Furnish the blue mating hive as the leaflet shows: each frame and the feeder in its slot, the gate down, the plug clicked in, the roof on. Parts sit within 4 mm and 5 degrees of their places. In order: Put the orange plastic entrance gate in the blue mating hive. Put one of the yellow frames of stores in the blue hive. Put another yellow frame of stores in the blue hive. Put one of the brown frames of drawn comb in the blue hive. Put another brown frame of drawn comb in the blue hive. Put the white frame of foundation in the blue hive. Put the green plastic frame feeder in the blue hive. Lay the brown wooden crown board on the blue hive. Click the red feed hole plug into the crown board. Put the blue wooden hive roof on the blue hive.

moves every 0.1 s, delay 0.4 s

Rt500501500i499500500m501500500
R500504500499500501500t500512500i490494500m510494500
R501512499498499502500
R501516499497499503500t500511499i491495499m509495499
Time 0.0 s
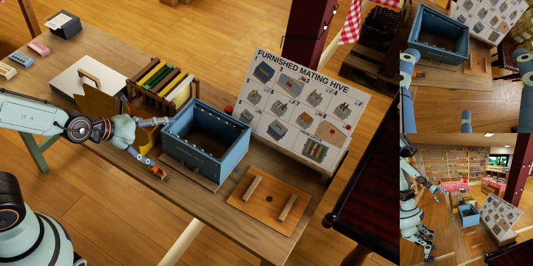C551 R471726432569561539559485420142t500418647i571541647m429541647e365636377

R501518499496499503500t500507499i491495499m509495499
R501519500496498503500t500506500i490495500m510495500
R501522501496498504500t500505500i490494500m510494500
R501525501496498504500t500505500i489494500m511494500
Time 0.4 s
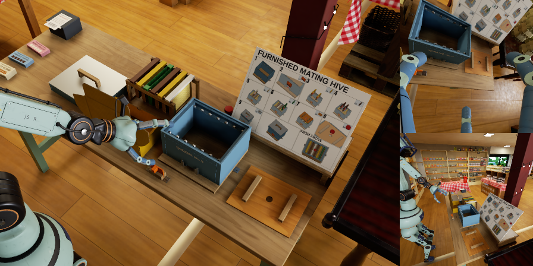C551 R471731432567564538560484421124t500430647i561535647m439535647e368636379

R500526501496497504500t500507500i490494500m510494500
R500526502496496504500t500508500i490494500m510494500
R500525502497496503500t500509500i490494500m510494500
R500526502497495503500t500509500i490494500m510494500
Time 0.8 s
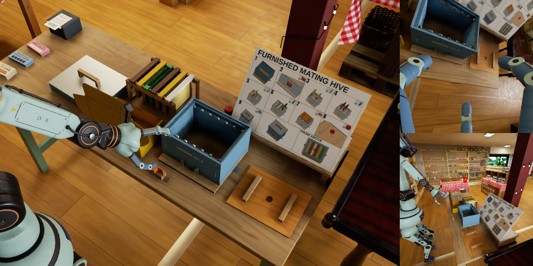C551 R471740432562569536563482424102t500437647i549529647m451529647e377636383

R499526503497495503500t500509500i490494500m510494500
R499525503497495502500t500508500i490494500m510494500
R498526503498495502500t500512500i490494500m510494500
R498526503498495502500t500512500i489494500m511494500
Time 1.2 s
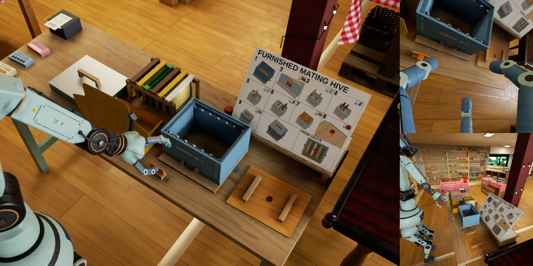C551 R471752433556574536569482430077t500447646i538522647m462522647e387637389

R498526504498494502500t500512500i491495500m509495500
R497525504499494501500t500512500i495497500m505497500
R497525504500494501500t500512500i497498500m503498500
R497525505500493501500t500501500i497498499m503498499
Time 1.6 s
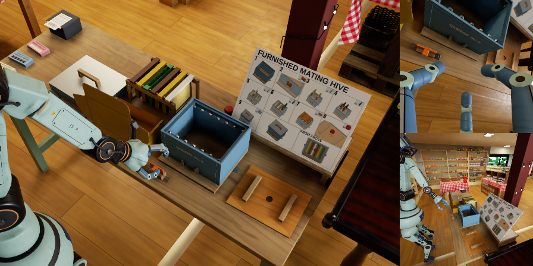C551 R471764434551578537574481436051t500460647i526515647m474515647e398640394

R496525505500493500500t500505498i490494496m510494496
R495525505501493499500t500503499i497498499m503498499
R495525506501493499500t500510497i491495496m509495496
R495525506502492499500t500502501i505503502m495503502
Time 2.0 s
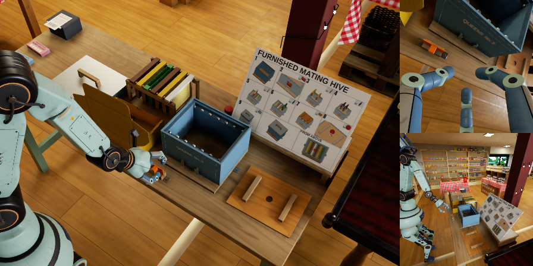C551 R469775436546579541581482444034t500473647i520512647m480512647e410645400

R494524507503492498500t500500501i500500501m499500500
R494524507504492497500t500498502i506504503m493504503
R493524508505492495500t500500501
R492523508506492494500
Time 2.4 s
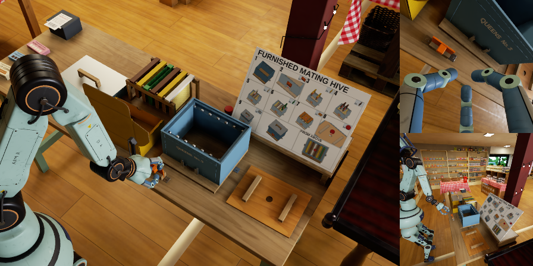C551 R467786439542578547586481453019t500479645i513508644m487508644e422653405

R492520508507492493500i502501500
R492517507508492491500
R492515506508493490500
R492511504508495490500
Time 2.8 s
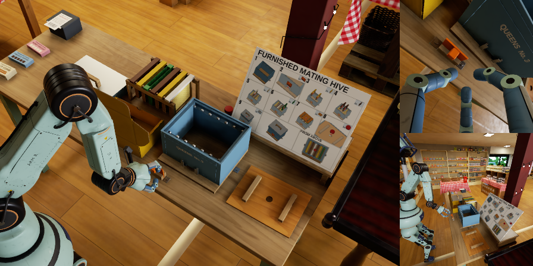C551 R464796443541571557590478462029t500477647i519511647m480511647e436665410

R493508502508496489500
R493506500508497489500
R493504498507498489500
R494502497506500490500
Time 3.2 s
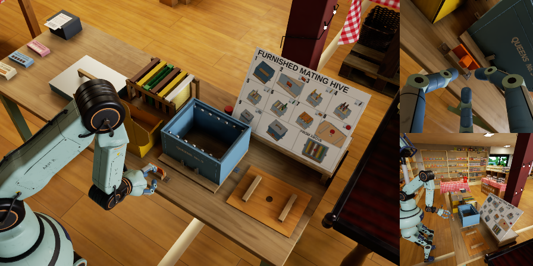C551 R461802446544558569590470469030t500477647i520512646m480512647e448682414

R495501496506500491500
R496501496505500493500
R497500496503501494500
R497500497502501496500
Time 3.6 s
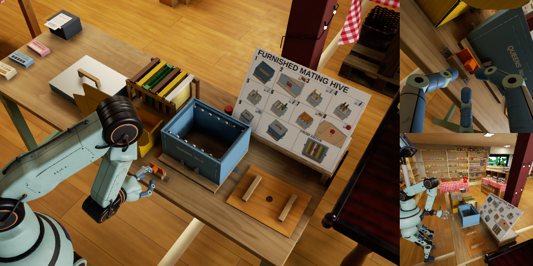C551 R458804446550543575585459468030t500477647i520512646m480512647e455697416

hold
hold
R501500501
R504502507
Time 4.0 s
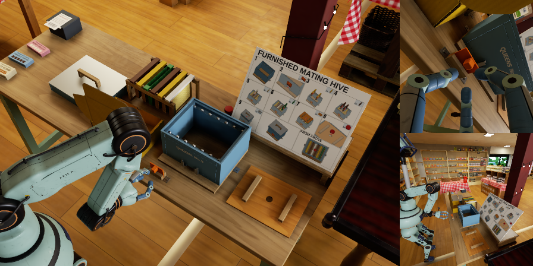C551 R456804444553535577581453465030t500477647i520512646m480512647e458706416

R508505513
R511506517
R512506518
R510505515
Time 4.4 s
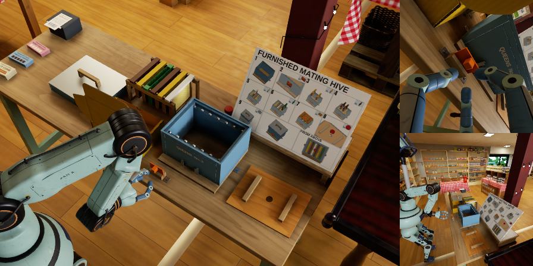C551 R457804445554534577581453465030t500477647i520512646m480512647e458706417

R508504512
R505503507
R501501502
R500500500
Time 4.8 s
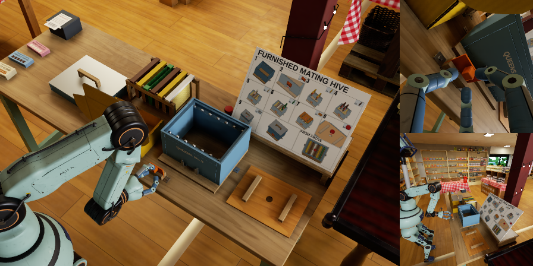C551 R462807453554534577581453464030t500477647i520512646m480512647e455705422

hold
hold
R500498500500500499500
R500497500
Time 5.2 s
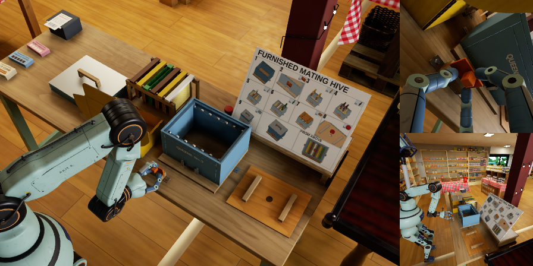C551 R463807454554534577581453464030t500477647i520512646m480512647e454705424

hold
hold
hold
Rt500505500i496498500m505497500
hold
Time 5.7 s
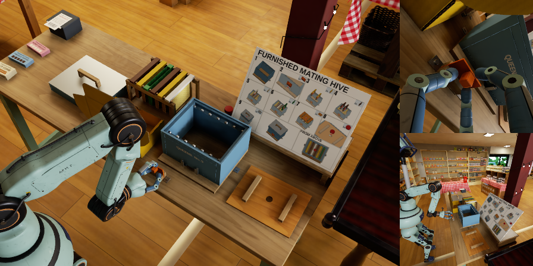C551 R463807454554534577581453464030t500477647i520512646m480512647e454704424

Rt500505500i496498500
Rt500505500i496497500m505497500
Rt500505500i496497500m505497500
Rt500503500i496497500m502499500
Rt500504498i496498498m505497497
Rt500510495i489493494m512493493
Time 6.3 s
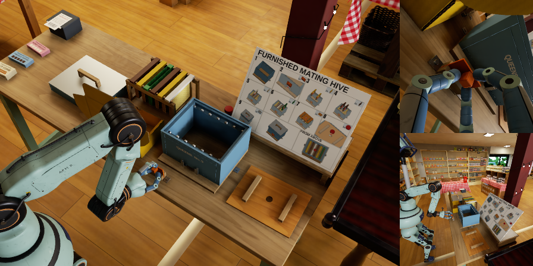C551 R463807454554534577581453464021t500482647i516510646m484509647e454704424

R500500500t500512493i485492491m516490490
Rt500512494i486492492m515491491
hold
Ri488493493
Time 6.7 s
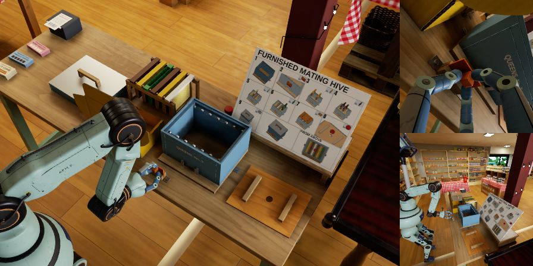C551 R463807454554534577581453464017t500484647i514509647m486508647e454704424

Rm514490492
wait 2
R500490499
R502480498
R507475499
R513476500
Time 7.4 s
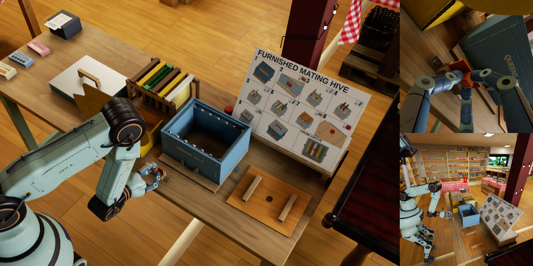C551 R463807454554534577581453464015t500485646i513508646m487508647e454704424

R526482502500499500500
R539489504500499501500
R546495505502500502500t500512494i487492492m515489490
R547498504503500502500t500513493i485491491m517488489
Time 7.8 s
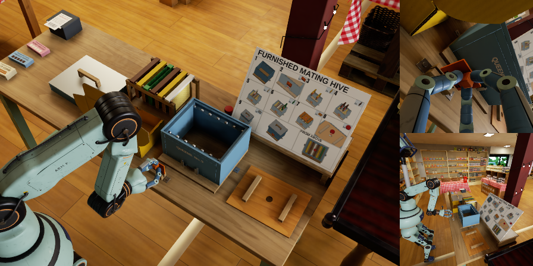C551 R466797454554534577581453464015t500485646i513508646m487508647e451693420

R538501503502500502500t500515493i483490490m519487488
R526501502502500502500t500516492i482490489m519487487
R514501501
Rt500513493i486492491m517488489
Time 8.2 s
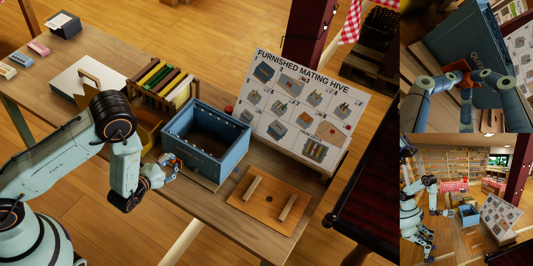C551 R485794456553533578582455464014t500485646i513508646m487508646e452687412

Rt500511495i489493494m514490492
hold
hold
R501500502501501500500
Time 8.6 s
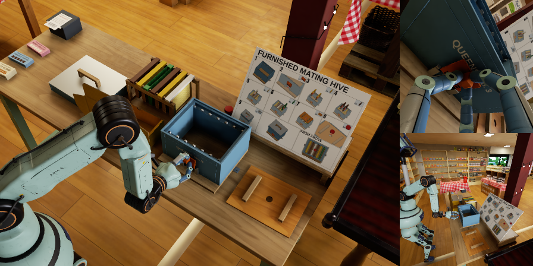C551 R492794457552533579583457463014t500485646i513508646m487508646e453688410

R502500503
R502501503501500500500
R502503503501500500500
R501503502m513489491
R500503501
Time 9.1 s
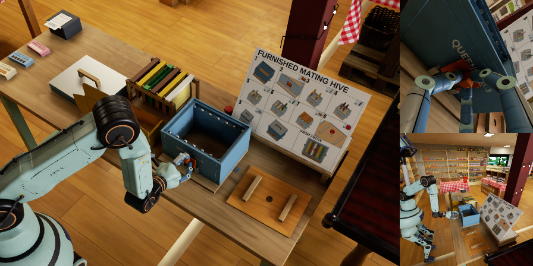C551 R493794457553532579582458462014t500485646i513507646m487508646e453688411

R501502499
hold
R500502499500500499500
R499504500499500497500
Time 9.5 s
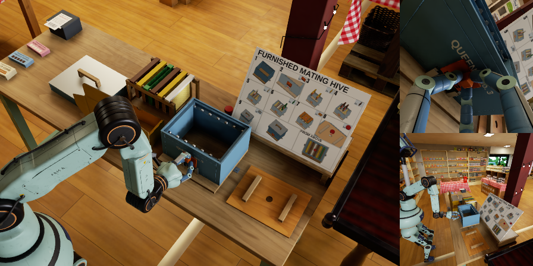C551 R493795458553531579582458462014t500485647i513507646m487508646e454690411

R499504501498500497500
R499504502497500498500
R499505501497500498500t500513494i487494493m514489492
R499505501498500499500t500512494i488494494m513489492
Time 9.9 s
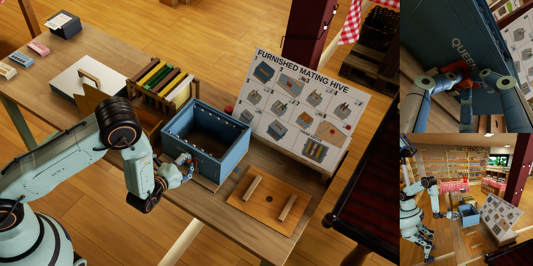C551 R493796458553531579582457462015t500485647i513507646m486508646e454691411

R499505501498500500500
R500504500
R500505500
R500505500
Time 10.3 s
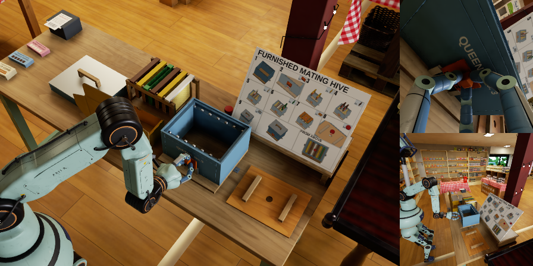C551 R493798458554532578580453464015t500485647i513508646m486508646e454692413

R500505500
R500505499
R500505499
R500505500
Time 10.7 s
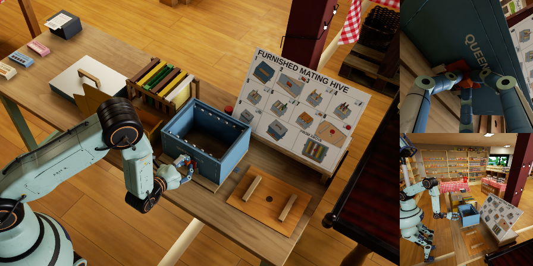C551 R493800459554533577580452464015t500485647i513508646m486508646e455694413

R499505500
R499505500
hold
R500501500
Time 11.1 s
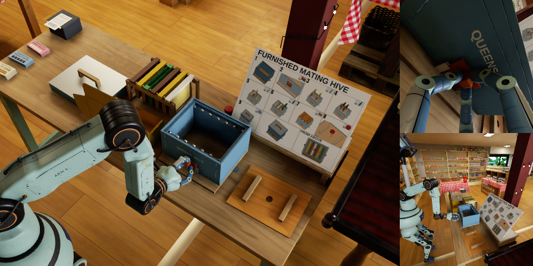C551 R493803458554533577580452464015t500485647i513508646m486508646e456696413

hold
hold
Rt500506497i494497497m507494496
Rt500499500i499500500m501500500
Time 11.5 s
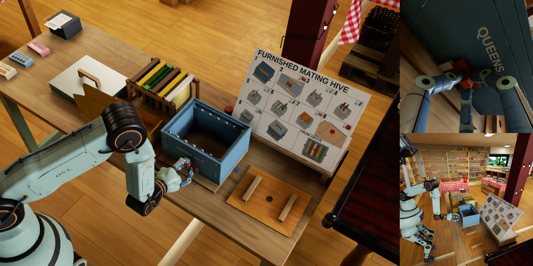C551 R493804459554533577580452464016t500484647i513508646m486508647e456697414

Rt500498500i502501500m498501500
Rt500496500i503502500m496502500
Rt500492500i507504500m493504500
Rt500492500i508504500m493504500
Rt500495500i506503500m496502500
Ri502501500
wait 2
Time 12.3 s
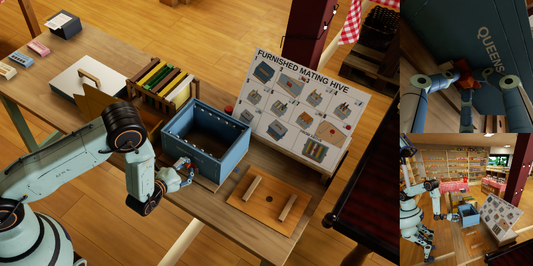C551 R493804459554533577580452464030t500477647i519511646m480512647e456697414

R494496491
R486491481497501500500
R480484473488502500500
R476477471480501499500
R475468473477500498500
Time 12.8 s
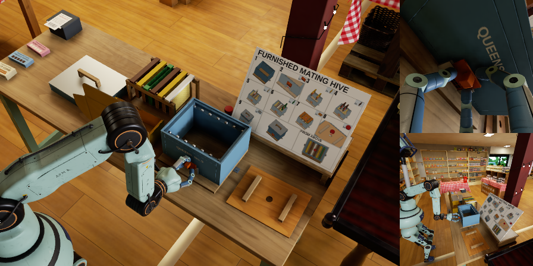C551 R492804458554533577580452464033t500475647i521512646m479512647e456697413

R477461480478498495500
R483456494480495492500
R490453508482492490500
R495453519484491488500
